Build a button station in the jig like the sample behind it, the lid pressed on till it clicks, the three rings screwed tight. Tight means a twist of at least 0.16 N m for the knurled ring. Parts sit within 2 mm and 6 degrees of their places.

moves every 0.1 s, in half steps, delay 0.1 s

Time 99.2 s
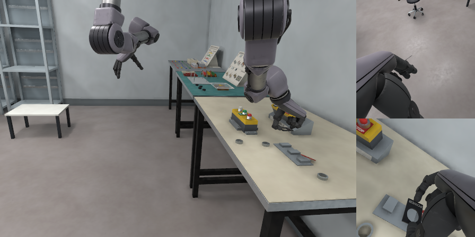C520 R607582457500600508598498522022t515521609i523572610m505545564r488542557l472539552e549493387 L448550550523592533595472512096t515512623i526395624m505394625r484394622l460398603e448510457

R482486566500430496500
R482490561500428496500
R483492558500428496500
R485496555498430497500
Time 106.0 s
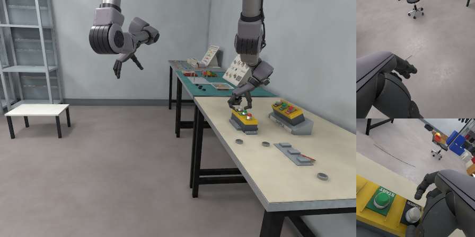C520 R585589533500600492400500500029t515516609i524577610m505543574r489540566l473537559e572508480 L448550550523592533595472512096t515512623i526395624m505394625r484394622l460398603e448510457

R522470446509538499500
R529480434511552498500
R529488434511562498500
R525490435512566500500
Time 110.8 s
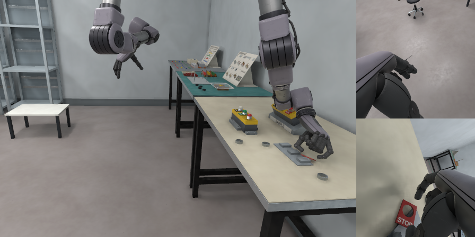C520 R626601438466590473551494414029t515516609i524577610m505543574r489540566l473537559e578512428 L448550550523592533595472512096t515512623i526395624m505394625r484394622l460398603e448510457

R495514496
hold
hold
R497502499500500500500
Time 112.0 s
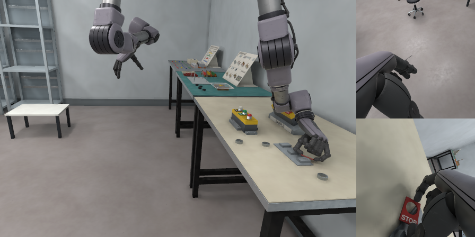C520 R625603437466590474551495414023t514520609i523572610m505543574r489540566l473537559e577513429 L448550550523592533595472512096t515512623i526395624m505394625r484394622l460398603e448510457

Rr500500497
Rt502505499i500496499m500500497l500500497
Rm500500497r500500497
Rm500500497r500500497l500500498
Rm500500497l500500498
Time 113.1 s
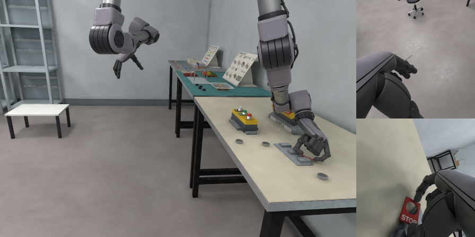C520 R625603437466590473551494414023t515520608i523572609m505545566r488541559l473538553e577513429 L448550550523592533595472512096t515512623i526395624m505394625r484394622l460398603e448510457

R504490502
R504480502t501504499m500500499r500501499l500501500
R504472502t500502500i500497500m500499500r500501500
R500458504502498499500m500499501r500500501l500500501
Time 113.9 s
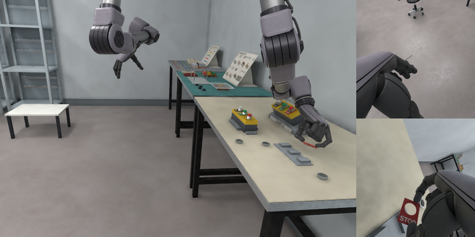C520 R624590442473593477560497420023t515520608i523571610m505544567r488542560l473539554e574510416 L448550550523592533595472512096t515512623i526395624m505394625r484394622l460398603e448510457

R481476533518474487500m500500499r500500499
R482478535519474488500i500495499r500500498l500501499
R484478534518474487500t501506499i500494498m500501498
R482476535519474485500m500501498r500501498l500501498
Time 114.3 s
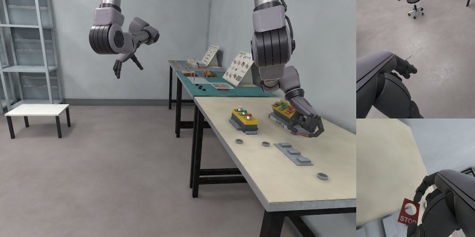C520 R621585448484597484572500431022t515520608i523571610m505544567r488542559l473539553e567509412 L448550550523592533595472512096t515512623i526395624m505394625r484394622l460398603e448510457

R481478533519474485500m500501498
R483478530518474487500m500500498
R485480528517476489500
R490486521512482493500
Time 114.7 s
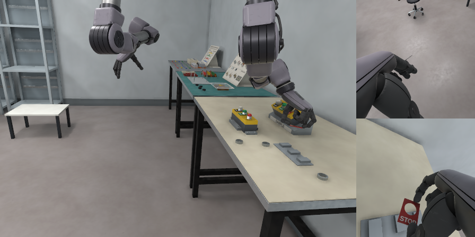C520 R618580457497600496585501448023t515520609i523571610m505545564r488543557l472540552e555507405 L448550550523592533595472512096t515512623i526395624m505394625r484394622l460398603e448510457

R494490513508488495500
R495496508t501505499i500495498r500500499
Rt501503499i500497499m500500501r500499500l500500501
R501500502m500500502r500499502l500499502
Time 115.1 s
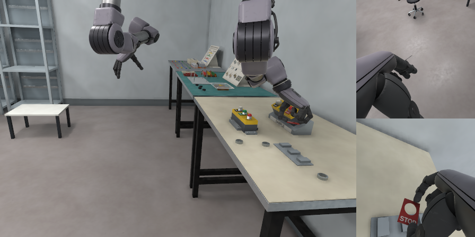C520 R617579459499600500588500453023t515520609i523571610m505545564r488543557l472540552e553506404 L448550550523592533595472512096t515512623i526395624m505394625r484394622l460398603e448510457

Rm500499503
Rm500499503l500499502
hold
B500504500
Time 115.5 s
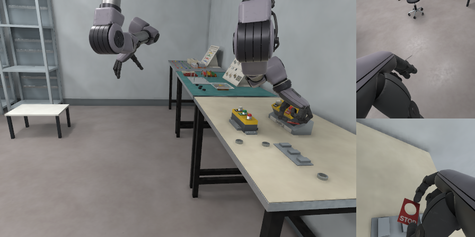C520 R617579459499600500588500453022t515520608i523571610m505544567r488542559l473539554e553506404 L448550550523592533595472512096t515512623i526395624m505394625r484394622l460398603e448510457

B501515500
Rr500499501 B502530501
B503544501
R494502502 B503553501
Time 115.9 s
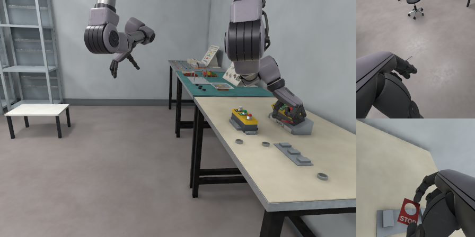C520 R607579464499600500588500453022t515520608i523571610m505544567r488541560l473539554e543506410 L438550555523592533595472513096t515512623i526395624m505394625r484394622l460398603e438510462

B503556501
B503554502
B503546502
B502534501
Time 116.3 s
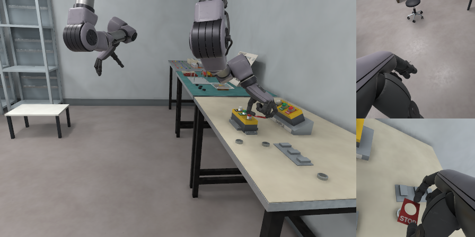C520 R586579475499600500588501453022t515520608i523571610m505544567r489541560l473539554e523506420 L416550565523592533595472513096t515512623i526395624m505394625r484394622l460398603e417510472

B501519500
hold
hold
hold
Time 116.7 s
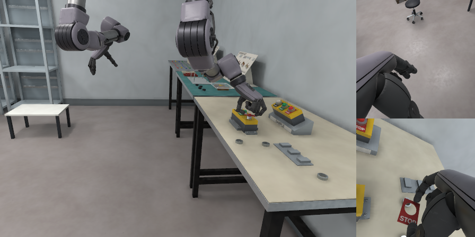C520 R582579477500600500588500453022t515520608i523571610m505544567r489541560l473539554e518506422 L412550567523592533595472513096t515512623i526395624m505394625r484394622l460398603e412510475

hold
hold
hold
R504500514
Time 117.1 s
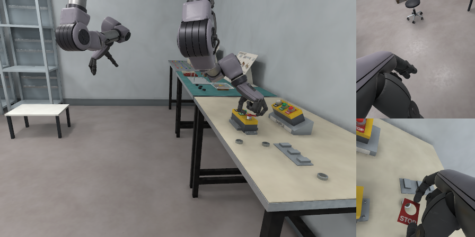C520 R582579477499600500588500453022t515520608i523571610m505544567r489541560l473539554e519506422 L412550567523592533595472513096t515512623i526395624m505394625r484394622l460398603e413510474

R509500530500498500500
R514500545504488500500
R515500550507478500500
R514502545509470499500
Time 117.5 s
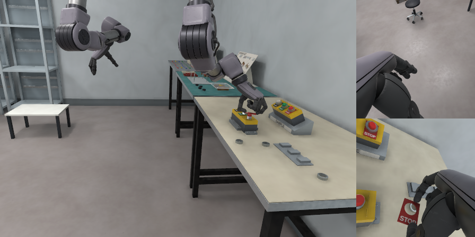C520 R584579484499600502591501458022t515520608i523571610m505544567r489541560l473539554e520508426 L412550567523592533595472513096t515512623i526395624m505394625r484394622l460398603e413510474

R514502541510466496500
R511506536510464496500
R511510536510464496500
R511518540510468496500t500504499i500496498
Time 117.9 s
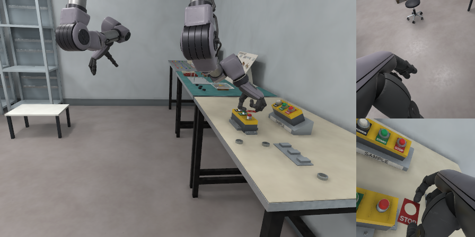C520 R587580494500600508599501486022t515520608i523571610m505544567r489541560l473539554e522508426 L412550567523592533595472513096t515512623i526395624m505394625r484394622l460398603e413510474

R513522544508476497500t500505499m500500499r500501499l500500499
R511520536506488498500i500495498
R509514525t500506499i500494498m500501498r500501498l500501498
R503510512t500505499i500495499m500501498
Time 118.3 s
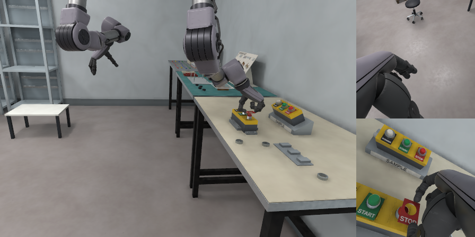C520 R589584501500599512600500497022t514520608i523571610m505544567r488542559l473539554e523510429 L412550567523592533595472513096t515512623i526395624m505394625r484394622l460398603e413510474

Rt500503499i500497499m500500499
Rm500500501r500500501l500500501
hold
Rm500500502r500499502l500499502
hold
R500502500503500501500
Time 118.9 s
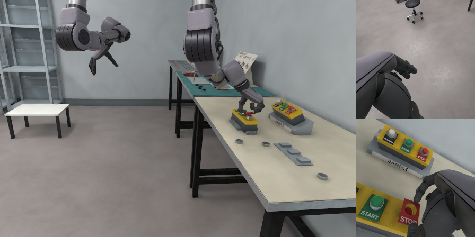C520 R590585502500599513600500496022t514520608i523571610m505544567r488541560l473539554e523511431 L412550567523592533595472513096t515512623i526395624m505394625r484394622l460398603e413510474

R499506498506502501500
R499510498507502503500
R497512499
R498512501502500499500
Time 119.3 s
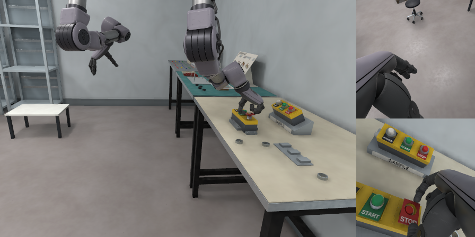C520 R589586502499599516600502496022t514520608i523571610m505544567r488541560l473539555e524510430 L412550567523592533595472513096t515512623i526395624m505394625r484394622l460398603e413510474

R500510500502500499500
R500512500
R500512500
R500512500
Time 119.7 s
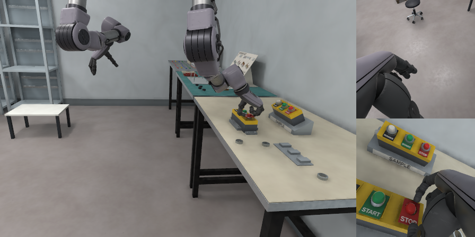C520 R589589502500599517600501496022t514520608i523571610m505544567r488541560l473539555e524511431 L412550567523592533595472513096t515512623i526395624m505394625r484394622l460398603e413510474

R500512500
R500510500
R500512500
R500510500
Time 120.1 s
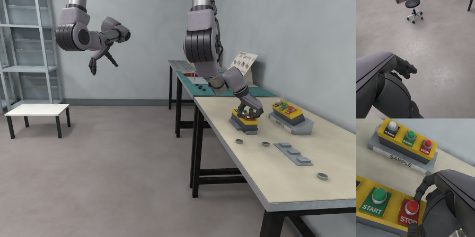C520 R589591502500599517600501496023t514520608i523571610m505544567r488541560l473539555e524511432 L412550567523592533595472513096t515512623i526395624m505394625r484394622l460398603e413510474

R499498498
hold
hold
Rt502504499
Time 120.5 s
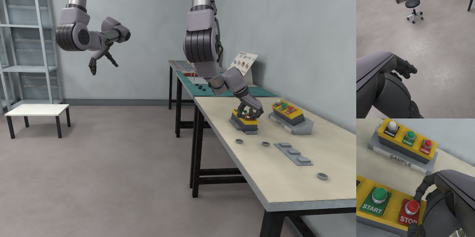C520 R589591502499599517600501496023t514520608i523571610m505544567r488541560l473539555e524511432 L412550567523592533595472513096t515512623i526395624m505394625r484394622l460398603e413510474

hold
hold
R502500499t500503499
Rt500501500i500499500
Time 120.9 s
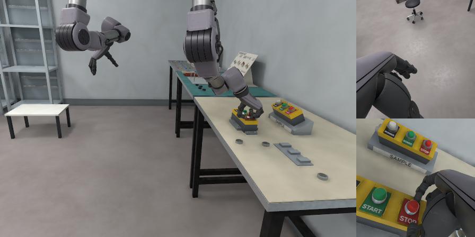C520 R589591502500599517600501496023t515520608i523571610m505544567r488541560l473539555e524511432 L412550567523592533595472513096t515512623i526395624m505394625r484394622l460398603e413510474

Rt499500500i500501500
Rt500499500
Rt500498500i500502500
Rt500497500i500503500m500500502r500500502l500500501
Rt500496500i500505500m500499504r500499504l500499503
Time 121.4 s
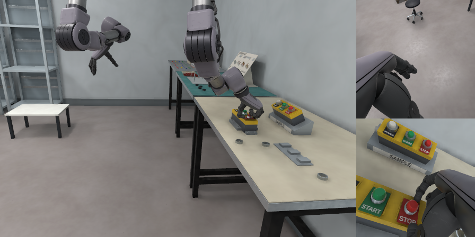C520 R589591502500599517600501496024t515519608i523572610m505544567r488541560l473539555e524511432 L412550567523592533595472513096t515512623i526395624m505394625r484394622l460398603e413510474

Rt501498500m500499505r500499504l500499504
Rt501499500m500500504r500500503
Rm500500503r500500502l500500502
hold
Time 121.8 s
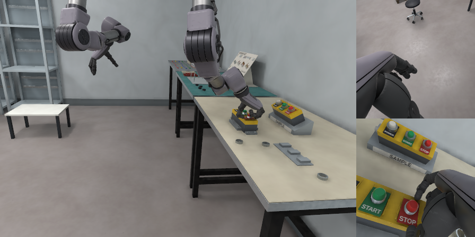C520 R589591502499599517600501496029t515516608i524577610m505543572r489540564l473538558e524511432 L412550567523592533595472513096t515512623i526395624m505394625r484394622l460398603e413510474

Rm500500501r500500501
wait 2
R500498500
R499484498
R496472493501500497500
R488472481499502487500
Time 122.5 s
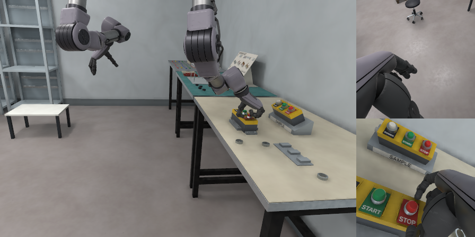C520 R589590502500599517600501496029t515516608i524577610m505543574r489540566l473538559e524511431 L412550567523592533595472513096t515512623i526395624m505394625r484394622l460398603e413510474

R479478471498502475500
R472490463497502466500
R468500454496502464500
R459506439495500470500
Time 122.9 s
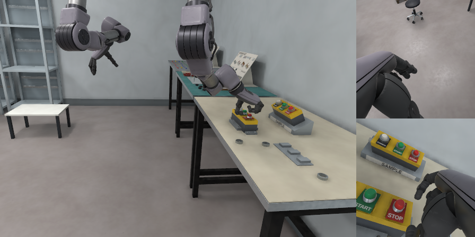C520 R586585495519597515598482494029t515516608i524577610m505543574r489540566l473538559e515507425 L412550567523592533595472513096t515512623i526395624m505394625r484394622l460398603e413510474

R449510423493500478500
R447524413489500490500
R453536418489498502500
R463542431490498511500
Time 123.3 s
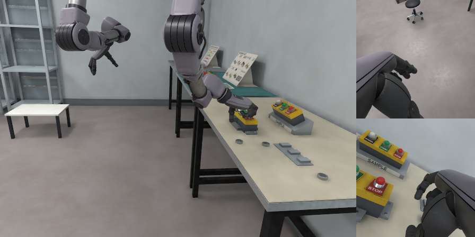C520 R576588479531595509595469496029t515516608i524577610m505543574r489540566l473538559e508502416 L412550567523592533595472513096t515512623i526395624m505394625r484394622l460398603e413510474

R474540448490500514500
R482530469491500513500
R489520483494500509500
R495510492
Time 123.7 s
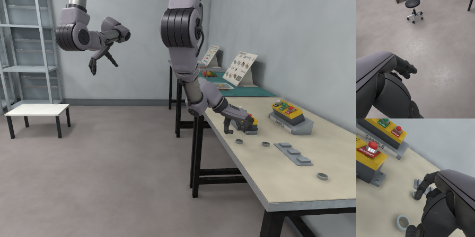C520 R571595469524597504597476498029t515516608i524577610m505543574r489540566l473538559e508500415 L412550567523592533595472513096t515512623i526395624m505394625r484394622l460398603e413510474

hold
R500500500
hold
R502502499501500502500t500501500i500498499
R503506501500500507500t500501500i500499500
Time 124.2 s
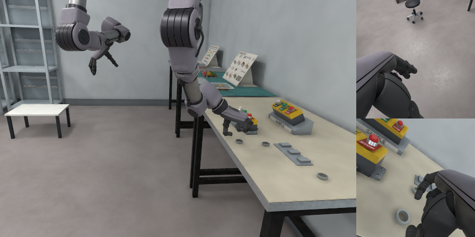C520 R570596468522598502598478498029t515516608i524577610m505543574r489540566l473538559e508500415 L412550567523592533595472513096t515512623i526395624m505394625r484394622l460398603e413510474

R506512501499500513500t500507499i499493498m500500499r500500499l500500499
R510518505498500520500t500503500i500499500m500500501r500500501l500500501
R514524503497500525500t500505499i500497499m500501500r500499500l500500501
R512528504498500523500t500499501i500501501m500500501r500500501l500500501
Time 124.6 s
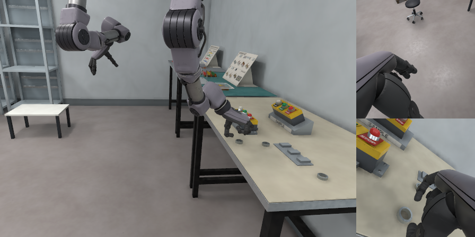C520 R571600468511599501599489498023t515520608i523573609m505543574r489540566l473538559e511502416 L412550567523592533595472513096t515512623i526395624m505394625r484394622l460398603e413510474

R508528502499500517500
R504524502499500510500
R500518500t500499500
R500510500
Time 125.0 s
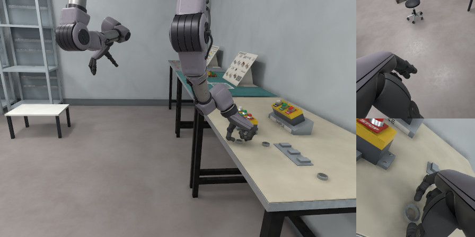C520 R572605469500600501600500499024t515520609i523574610m505543575r489540566l473538560e514503418 L412550567523592533595472513096t515512623i526395624m505394625r484394622l460398603e413510474

hold
hold
Rt500501500
Rt500505500i500496500
Rt500508500i499493500
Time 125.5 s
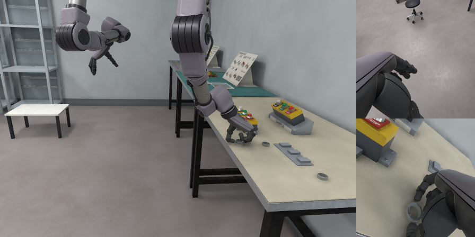C520 R572606469500600500600500498022t515521608i523573610m505543575r489540566l473538560e514504418 L412550567523592533595472513096t515512623i526395624m505394625r484394622l460398603e413510474

Rt500510500i499490500
Rt500509500i499489500
Rt500501500i500499500
Rt501497498i500498498m500500499r500500499l500500499
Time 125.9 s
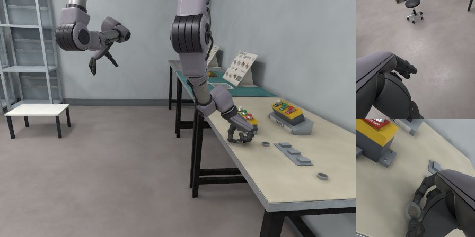C520 R573606469500600501600500498013t515527610i523566611m505543575r489540566l473538560e514504418 L412550567523592533595472513096t515512623i526395624m505394625r484394622l460398603e413510474

Rt502500498i500496497m500500497r500500497l500500497
Rt501502498i499494497
Ri500496498m500500497r500500497
Rt500507498i499493498m500500497r500500497l500500498
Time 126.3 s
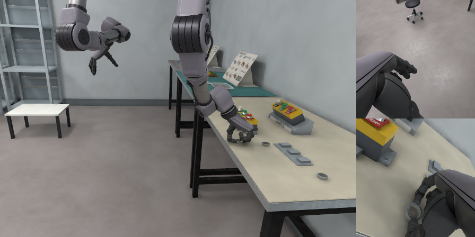C520 R572606469500600500600500498014t516525608i523565609m505544572r489540563l473538557e514504418 L412550567523592533595472513096t515512623i526395624m505394625r484394622l460398603e413510474

Rm500500497l500500498
Rm500500497r500500497l500500498
Rm500500497r500500497l500500498
R500494500m500500497l500501498
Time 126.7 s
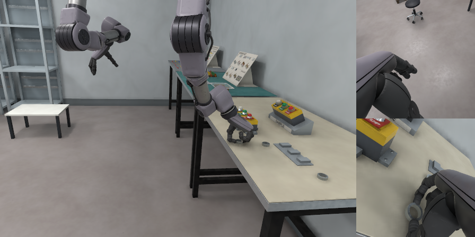C520 R572606469500600500600500498013t515526608i522564609m505544568r489540560l473538555e514504418 L412550567523592533595472513096t515512623i526395624m505394625r484394622l460398603e413510474

R500486500m500500497r500501497l500501498
R500470504500498500500
R504454514500494500500m500500497l500501498
R508440531500484500500m500501498r500501499
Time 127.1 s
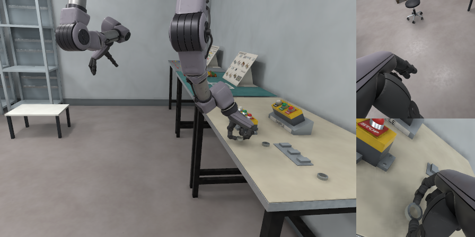C520 R573600470500600500600500500013t515526608i522564610m505544565r488541557l473539552e513502416 L412550567523592533595472513096t515512623i526395624m505394625r484394622l460398603e413510474

R512436549499474498500
R514438560499466498500
R516444563500462500500
R515456561500462500500
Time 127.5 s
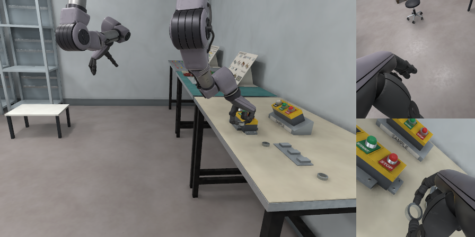C520 R575588480500600500598500520013t515526608i522564610m505545563r488542556l472539551e514501414 L412550567523592533595472513096t515512623i526395624m505394625r484394622l460398603e413510474

R515466561500462500500
R515474561500462500500
R517480565502462499500
R517488565500462500500
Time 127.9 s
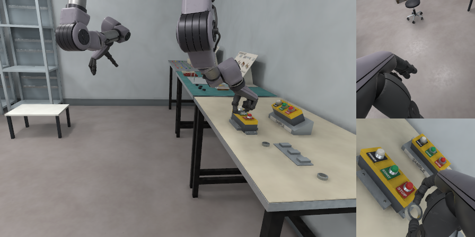C520 R579581495500600500587500550013t515526608i522564610m505545563r488542556l472539551e519503417 L412550567523592533595472513096t515512623i526395624m505394625r484394622l460398603e413510474

R516494566500462500500
R516500570500462500500
R517504572500462500500
R520506577500462500500
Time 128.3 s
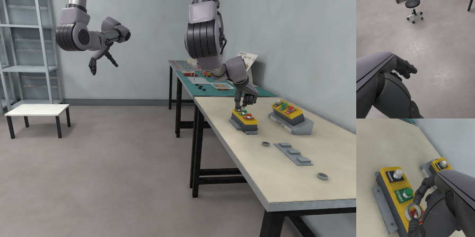C520 R582581510500600500570500572013t515526608i522564610m505545563r488542556l472539551e526508426 L412550567523592533595472513096t515512623i526395624m505394625r484394622l460398603e413510474

R521508582500464500500
R520512580500470500500
R518512576501478502500
R515510557501488502500
